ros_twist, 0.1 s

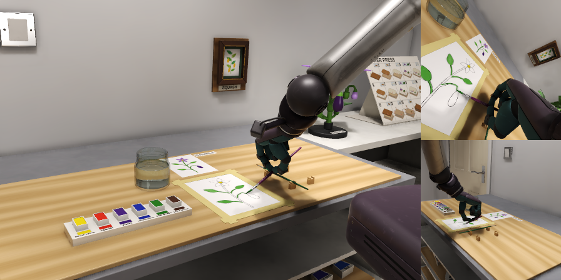R 463 154 45, 11 -25 -96, 94 33 2, 0, tips 17 37 106, 19 53 109, 7 44 65, -10 42 58, -21 40 53. Base. Camera -306 469 359, 94 -20 -28, -19 -98 4

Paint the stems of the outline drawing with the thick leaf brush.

twist: {linear: {x: 0.017, y: 0.028, z: 0.000}, angular: {x: 0.00, y: 0.00, z: 0.00}}
gripper: {position: 0.001}
thumb: {thumb_x: 0.000, thumb_y: 0.000, thumb_z: 0.000}
index: {index_x: 0.000, index_y: 0.000, index_z: 0.000}
middle: {middle_x: 0.000, middle_y: 0.000, middle_z: 0.000}
ring: {ring_x: 0.000, ring_y: 0.000, ring_z: 0.000}
little: {little_x: 0.000, little_y: 0.000, little_z: 0.000}
cmd_vel: {linear: {x: 0.000, y: 0.000}, angular: {z: 0.00}}
